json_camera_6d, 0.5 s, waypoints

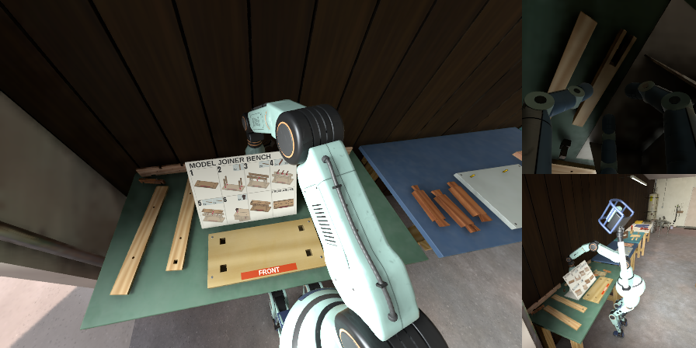R -22 -18 823, 2 71 71, 10 70 -71, 44, tips 0 -30 146, 26 15 146, -26 15 147. Base. Head -10 52. Camera 709, 0 -62 -79
{"arm": {"position": [-0.022, -0.018, 0.823], "rotation": [0.995, -0.082, 0.053, 0.095, 0.702, -0.705], "gripper": 0.044, "thumb": [0.000, -0.030, 0.146], "index": [0.026, 0.015, 0.146], "middle": [-0.026, 0.015, 0.147]}, "base": [0.000, 0.000, 0.000], "head": [-0.173, 0.906]}

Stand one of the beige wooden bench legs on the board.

{"arm": {"position": [-0.025, -0.005, 0.836], "rotation": [0.994, -0.090, 0.069, 0.112, 0.698, -0.708], "gripper": 0.045, "thumb": [0.000, -0.030, 0.146], "index": [0.026, 0.015, 0.146], "middle": [-0.026, 0.015, 0.146]}, "base": [0.000, 0.000, 0.000], "head": [-0.173, 0.906]}
